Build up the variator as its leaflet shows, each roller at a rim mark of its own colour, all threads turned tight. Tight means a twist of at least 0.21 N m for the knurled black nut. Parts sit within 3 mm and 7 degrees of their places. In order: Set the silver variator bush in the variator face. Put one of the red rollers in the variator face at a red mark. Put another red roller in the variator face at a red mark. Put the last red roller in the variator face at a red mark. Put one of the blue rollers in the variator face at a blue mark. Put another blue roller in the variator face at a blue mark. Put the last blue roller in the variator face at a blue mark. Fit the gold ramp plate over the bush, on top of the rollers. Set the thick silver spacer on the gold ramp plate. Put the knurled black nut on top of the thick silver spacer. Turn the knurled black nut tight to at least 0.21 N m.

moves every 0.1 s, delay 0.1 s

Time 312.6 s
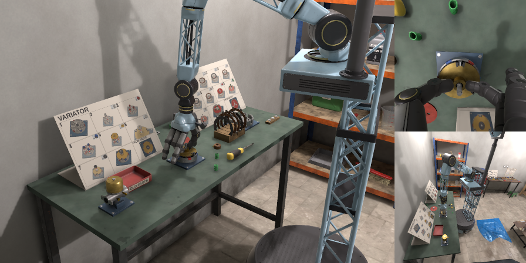C525 R486698628497600498437497423023t500474658i530607671m500520660r470594677e509515629

R501500500t500505498m500493497
Rt500502499m500497499
Rt500499500m500500501
Rm500501500
Rt500499500
Rt500499500m500501499
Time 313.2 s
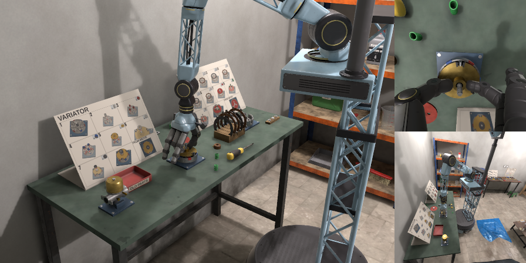C525 R486698628497600498437497423026t500473658i530607671m500522660r470594677e509515629

Rt500497500m500503499
Rt500493500i500506496m500508499r500510495
Rt500492500i500510493r500517491
Rt500496500m500504500r500519489
Rt500498501i500506495r500516489
